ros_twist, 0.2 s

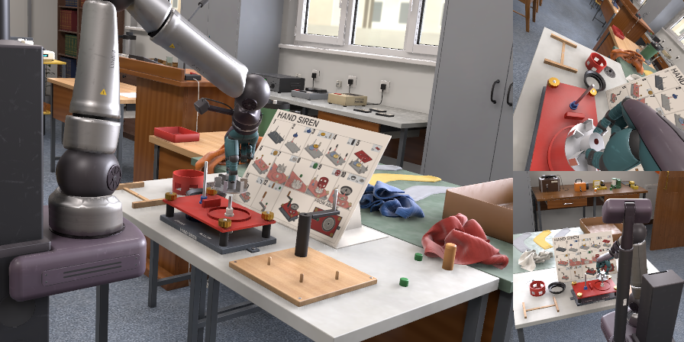R 437 59 143, 0 0 -100, 49 87 0, 12, tips 16 27 124, 16 63 126, 6 45 63, -10 43 56, -22 42 51. Base. Camera -405 -1067 489, 61 75 -23, 78 -61 8

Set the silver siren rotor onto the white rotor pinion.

twist: {linear: {x: 0.000, y: -0.001, z: -0.007}, angular: {x: -0.01, y: -0.01, z: 0.00}}
gripper: {position: 0.000}
thumb: {thumb_x: 0.000, thumb_y: 0.000, thumb_z: 0.000}
index: {index_x: 0.000, index_y: 0.000, index_z: 0.000}
middle: {middle_x: 0.000, middle_y: 0.000, middle_z: 0.000}
ring: {ring_x: 0.000, ring_y: 0.000, ring_z: 0.000}
little: {little_x: 0.000, little_y: 0.000, little_z: 0.000}
cmd_vel: {linear: {x: 0.000, y: 0.000}, angular: {z: 0.00}}
